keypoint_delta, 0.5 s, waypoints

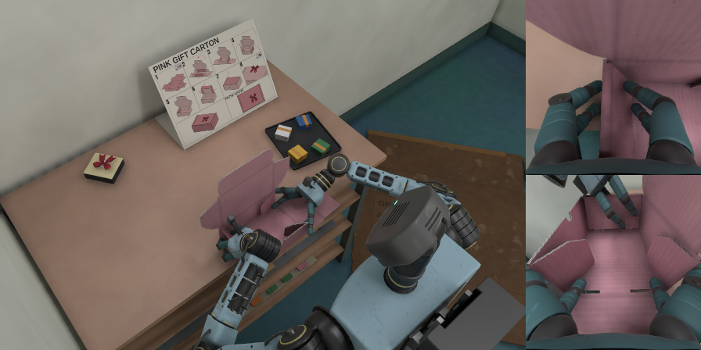R 92 1243 792, -70 40 -59, -64 1 77, 112, tips 18 -95 112, 19 96 111, -19 62 131, -19 -49 131. L -73 1234 698, -41 77 49, 76 0 65, 24, tips 19 20 131, 19 -20 131, -19 -27 131, -19 35 132. Base. Camera 2072, 1 79 61, 100 -2 0

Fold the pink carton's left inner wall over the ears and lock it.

R499509499503501500502505500t500501501i500498502m500495502r500502500 L493504496495499497506500507t500501500i500509500m500500500r500500499
